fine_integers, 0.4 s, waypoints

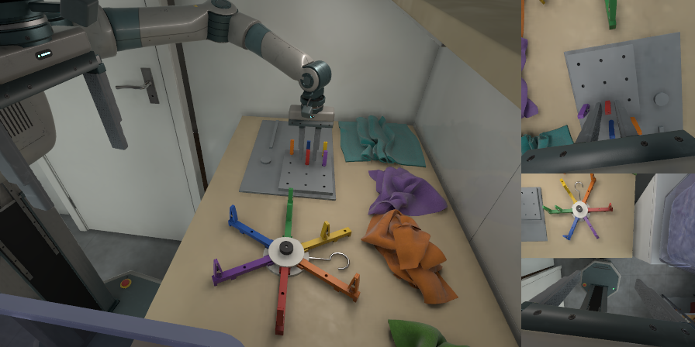R 412 -53 358, 0 0 -100, 0 -100 0, 128. L 637 499 54, 0 0 -100, -99 -15 0, 30. Base. Camera 753 -278 592, -27 74 -62, 95 32 -3
41157,-5279,35787,31402,-7,-35,12800,63738,49926,5371,23794,-20510,50,3010,0,0,0

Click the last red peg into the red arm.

41134,-5282,35796,31413,-5,-17,12800,63723,49898,5108,23798,-20520,63,3010,-6,0,-1
